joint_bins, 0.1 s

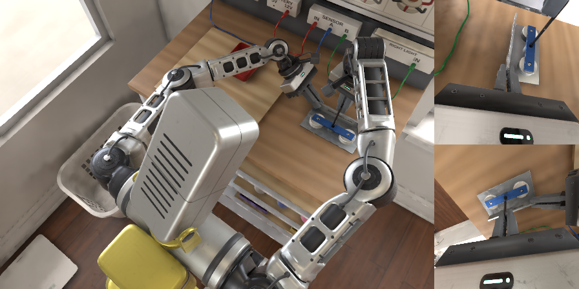R joints 115 12 -108 50 -64 97 43, 561 -119 112, 0 0 -100, 13 99 0, 4. L joints 85 13 -77 50 -61 67 -58, 594 -39 27, 3 -76 -65, -100 -4 0, 5. Torso joints 241. Base. Camera -25 -228 901, 33 34 -88, 63 -78 -7

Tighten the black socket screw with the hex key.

129 129 127 129 129 127 146 0 128 128 128 128 128 128 128 0 128 128 128 128
